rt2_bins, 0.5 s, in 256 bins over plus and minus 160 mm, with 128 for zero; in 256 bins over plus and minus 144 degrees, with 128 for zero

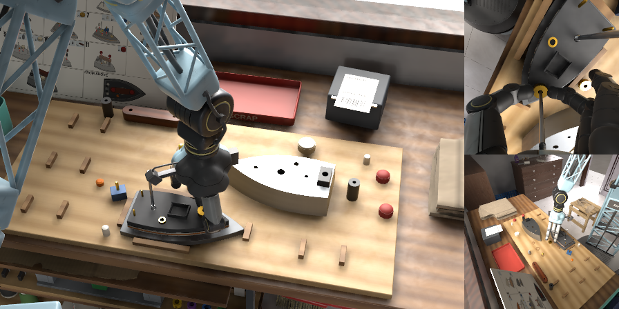R 482 -327 55, 3 2 -100, 97 24 3, 21, tips 0 -25 158, 30 95 176, 0 19 160, -30 104 173. Base. Camera -401 -324 1088, 71 -5 -71, -8 -100 -2

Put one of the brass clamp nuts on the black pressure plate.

0 128 128 128 128 128 128 216 128 124 129 128 128 128 128 136 131 128 125 131 128 128 128
